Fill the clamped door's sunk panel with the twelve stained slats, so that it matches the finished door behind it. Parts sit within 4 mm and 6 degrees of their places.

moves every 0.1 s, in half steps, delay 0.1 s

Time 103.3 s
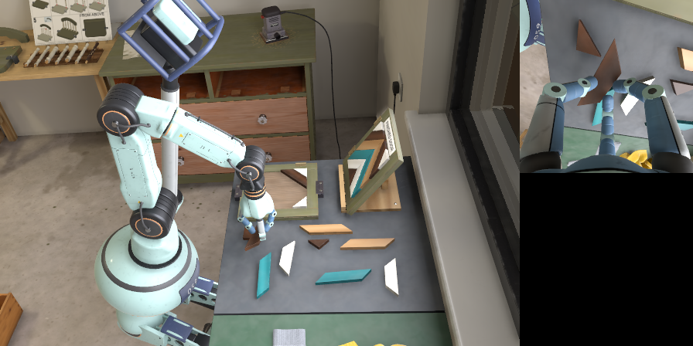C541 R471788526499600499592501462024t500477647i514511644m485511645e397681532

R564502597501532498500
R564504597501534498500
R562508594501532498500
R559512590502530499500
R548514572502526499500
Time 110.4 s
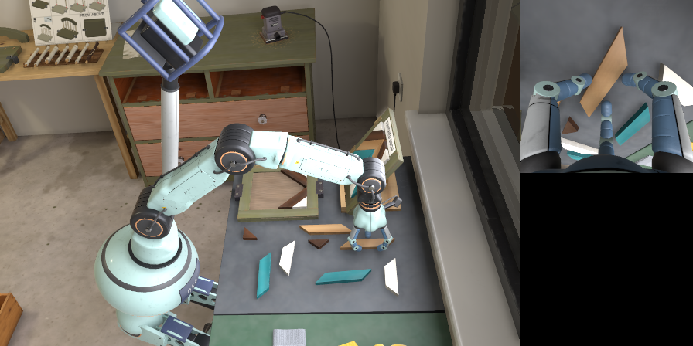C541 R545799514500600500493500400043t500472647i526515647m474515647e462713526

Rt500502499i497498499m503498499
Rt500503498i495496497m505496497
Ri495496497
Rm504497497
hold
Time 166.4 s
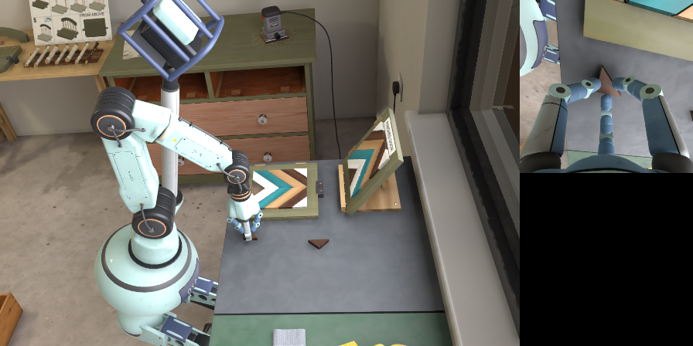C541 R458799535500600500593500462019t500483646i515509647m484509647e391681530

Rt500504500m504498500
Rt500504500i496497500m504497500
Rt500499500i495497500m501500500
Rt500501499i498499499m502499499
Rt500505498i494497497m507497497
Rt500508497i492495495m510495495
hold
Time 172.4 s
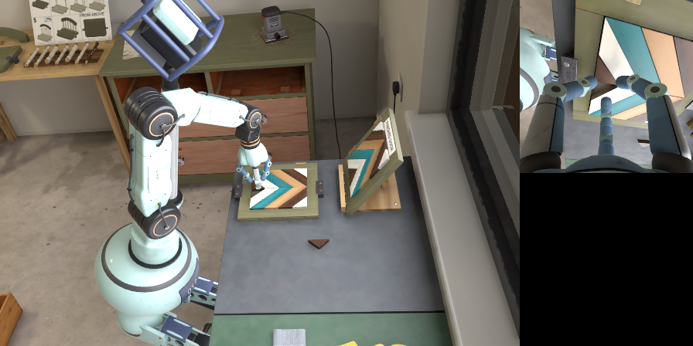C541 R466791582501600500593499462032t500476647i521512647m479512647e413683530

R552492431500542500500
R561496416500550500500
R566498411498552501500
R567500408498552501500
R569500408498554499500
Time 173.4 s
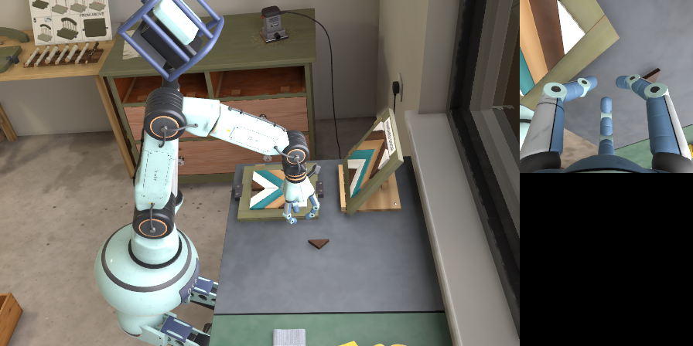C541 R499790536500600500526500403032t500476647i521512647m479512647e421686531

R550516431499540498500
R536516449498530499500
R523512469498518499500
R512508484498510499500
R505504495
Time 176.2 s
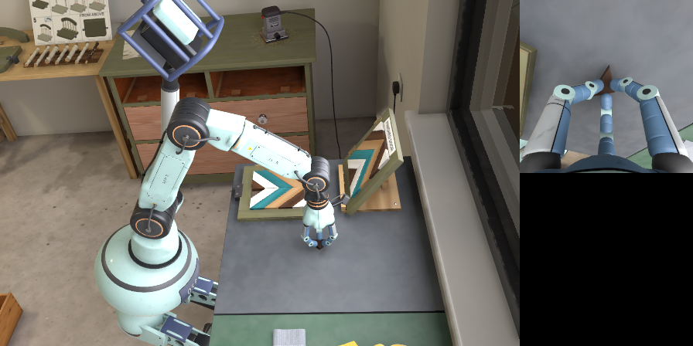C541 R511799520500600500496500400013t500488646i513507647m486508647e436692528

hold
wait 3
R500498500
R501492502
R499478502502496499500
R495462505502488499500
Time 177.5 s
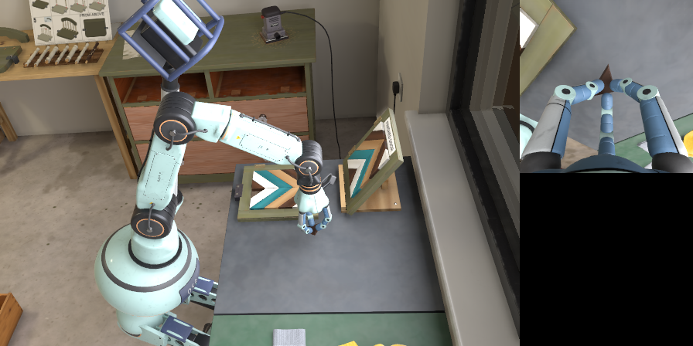C541 R506788526500600500535500406013t500487647i512508646m487509647e428688530

R460498546500410500500
R462498545500408500500
R460500546501408502500
R460500546501408502500
R460500546502410501500
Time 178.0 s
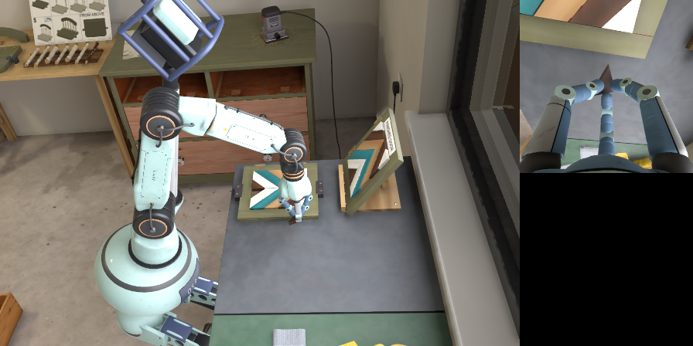C541 R495788539500600499594500465013t500487647i512508646m487509647e419685531

R461500547502410501500
R461500547501410502500
R460500546501408502500
R460500546502408501500
R462500545502410499500
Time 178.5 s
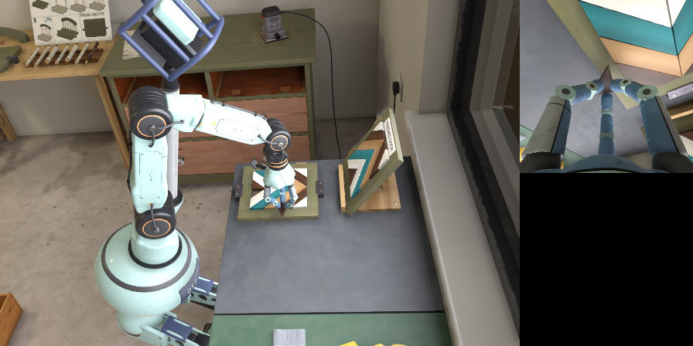C541 R484788552500600499588501548013t500487647i512508646m487509647e412683530

R460500546500410500500
R460500546501410502500
R460500546501408502500
R460500546502408501500
R460502546502410501500
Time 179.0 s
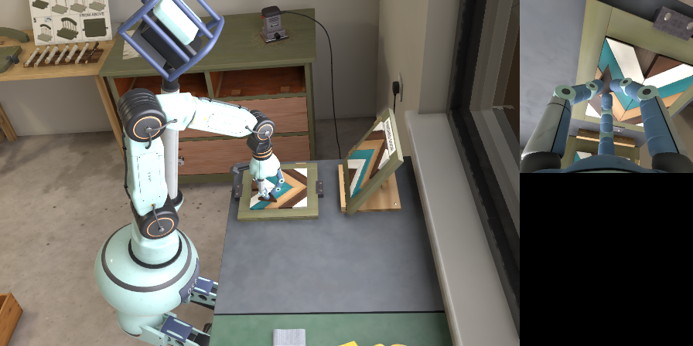C541 R474788564500600499521501598013t500487647i512508646m487509647e408683528

R462506545501410502500
R464508544501412502500
R467510540501424502500
R473512530502442501500
R484512519502460501500
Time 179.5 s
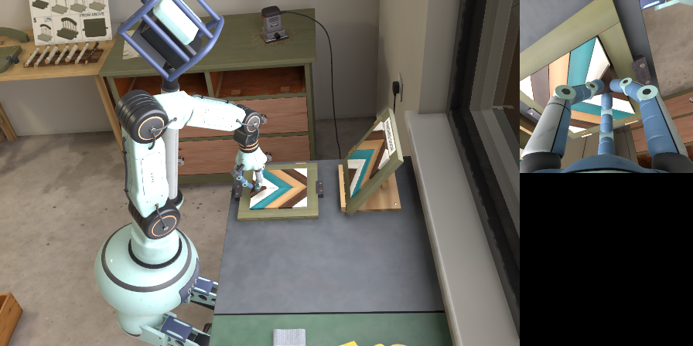C541 R464790576500600499447501585013t500487647i512508646m487509647e408683527

R490508511500476500500
R495504505500490500500
R498502501
hold
hold
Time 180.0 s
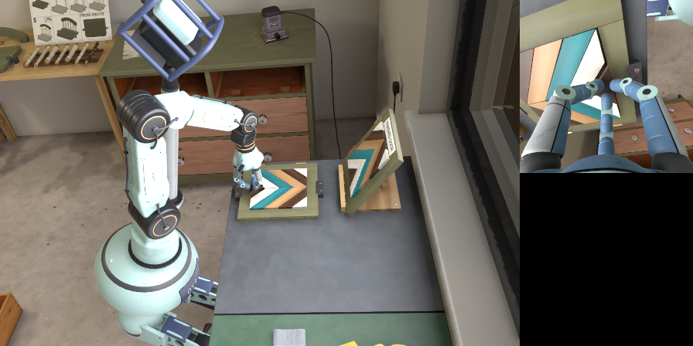C541 R462791578500600499434500575013t500487647i512508646m487509647e409683527

hold
R499506496507500502500
R498512492511500503500
R498512494
R500512500
R505508503500498500500
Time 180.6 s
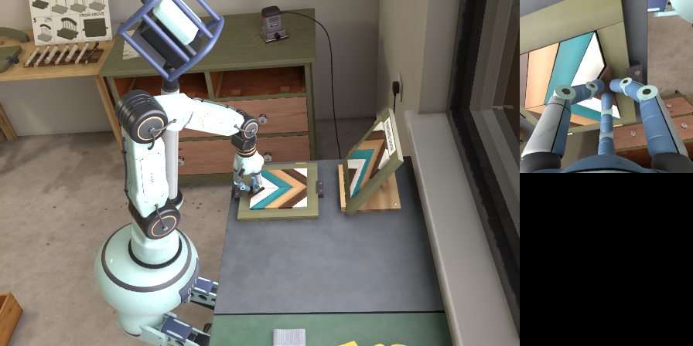C541 R462793577499600505434496575013t500487647i512508646m487509647e408683527

R511504503
R509504502
R502506501
R500506500
R498504501
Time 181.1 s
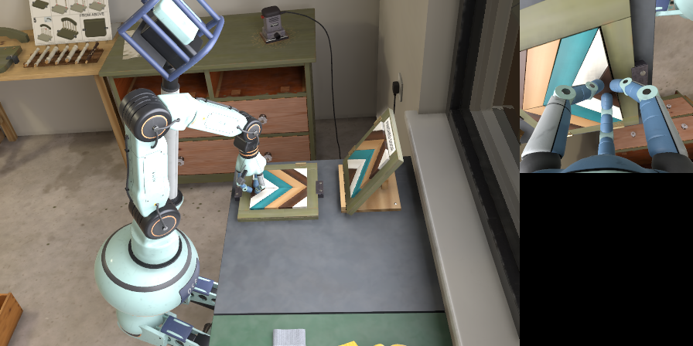C541 R463795578499600505433496575013t500487647i512508646m487509647e410683528

hold
hold
hold
Rt500503498i495497497m505496497
Rt500489501i508504500m493503500
Rt500478501i522512501m479511501
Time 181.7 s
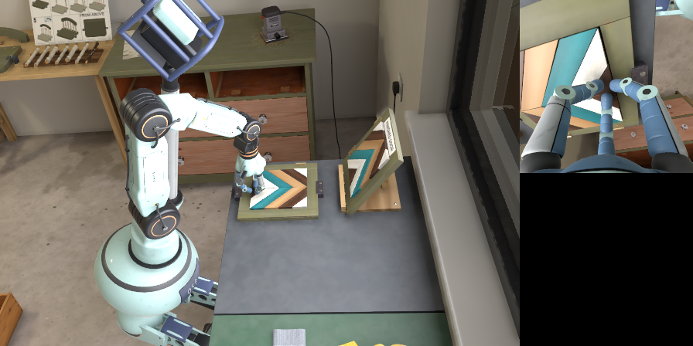C541 R463795578499600505433496575013t500487647i512507646m487508647e410683528

Rt500471500i527515501m474514500
Rt500470500m480512500
Rt500475498
Rt500482499
Rt500490499
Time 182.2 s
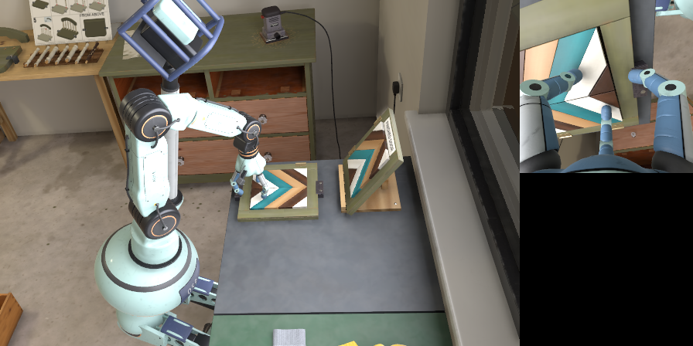C541 R463795578499600504433496575075t500451646i538522647m462522647e410683528

R500498500t500501501m499500500
R500496500t500506501
R500492500t500508501
R500488500t500506501
R500482500498500499500
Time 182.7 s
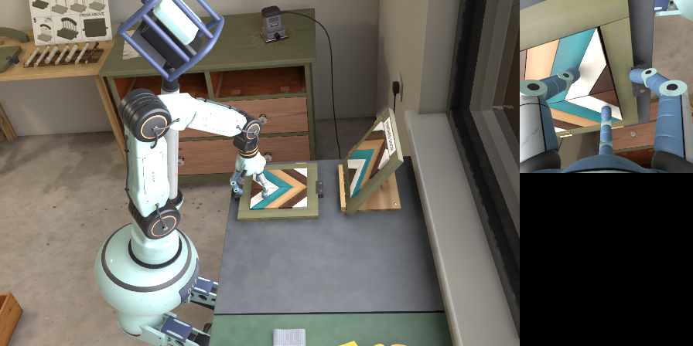C541 R463794578499600504433496575076t500452646i539522647m461522647e410683528

R502474501493502496500t500502500
R504458499494502493500
R507438494501502487500
R509416487511506479500
R515396479518508466500
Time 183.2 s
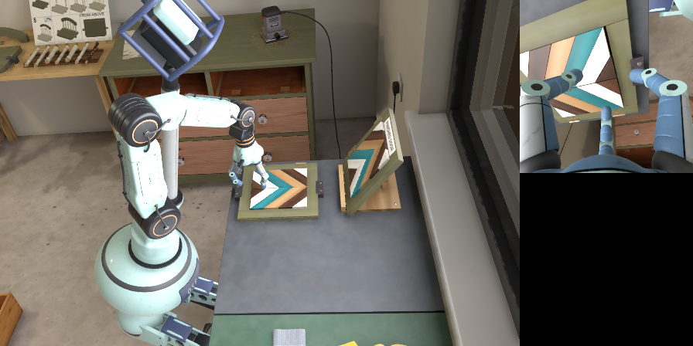C541 R464782577507600503435502576074t500455646i539522647m461522647e404683523

R518394475522510457500
R521406470524512450500
R522430472522512451500
R516454475518510458500
R512476482513508472500
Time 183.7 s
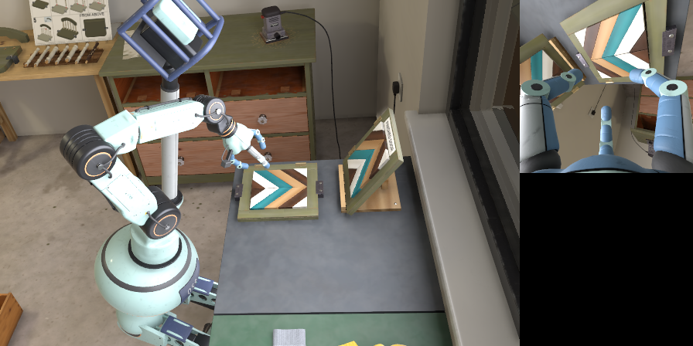C541 R470758570547586519446511583074t500455646i539522647m461522647e379688503

R508490490508504483500
R503498497502502491500
hold
R500502500500500500500
hold
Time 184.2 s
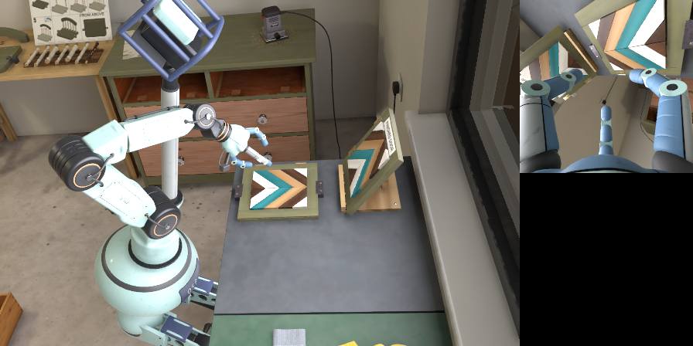C541 R472755569557579522450513585074t500455646i539522647m461522647e372692498

hold
hold
hold
hold
hold
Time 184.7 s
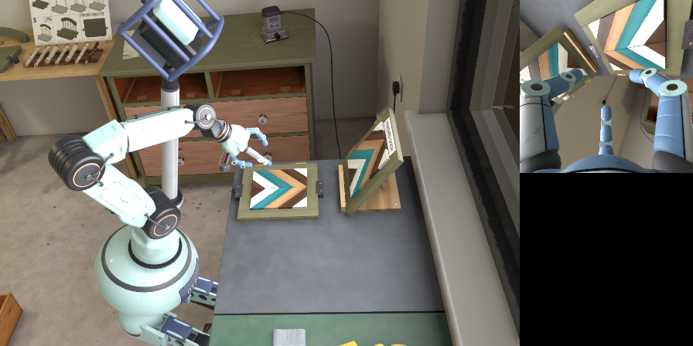C541 R472755569557579522450513585074t500455646i539522647m461522647e372692498

hold
hold
hold
hold
hold
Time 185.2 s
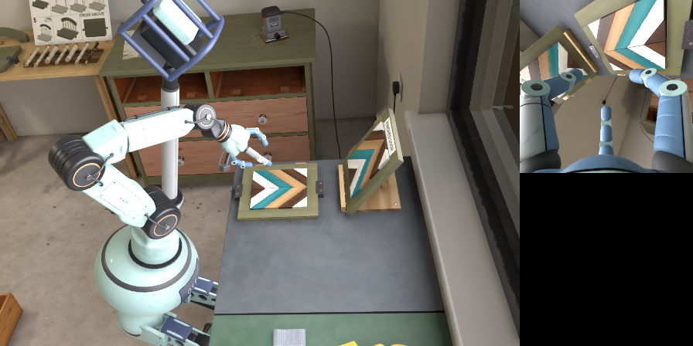C541 R472755569557579522450513585074t500455646i539522647m461522647e372692498

done
